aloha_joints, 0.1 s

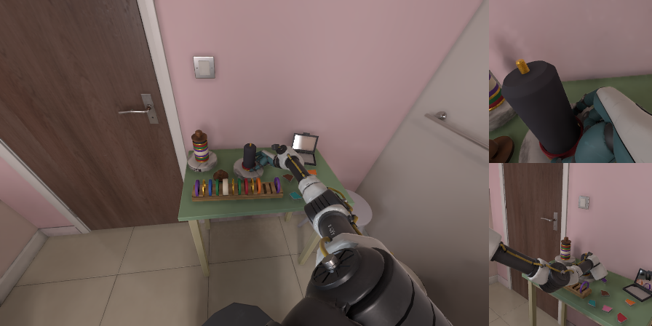R joints 27 48 52 91 -41 6, 567 -563 44, 50 61 -62, 78 -63 1, 43, tips 15 7 125, 15 86 125, 6 45 62, -10 43 56, -22 42 51. Torso joints 302. Head -41 38. Camera 90 -63 650, 55 -52 -66, -66 -75 4
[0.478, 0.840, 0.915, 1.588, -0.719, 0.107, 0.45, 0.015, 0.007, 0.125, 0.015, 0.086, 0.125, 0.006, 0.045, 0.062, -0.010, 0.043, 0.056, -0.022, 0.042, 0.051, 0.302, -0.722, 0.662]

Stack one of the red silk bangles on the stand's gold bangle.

[0.483, 0.839, 0.904, 1.592, -0.721, 0.096, 0.48, 0.014, 0.004, 0.125, 0.015, 0.089, 0.125, 0.006, 0.045, 0.062, -0.010, 0.043, 0.056, -0.021, 0.041, 0.051, 0.302, -0.721, 0.661]
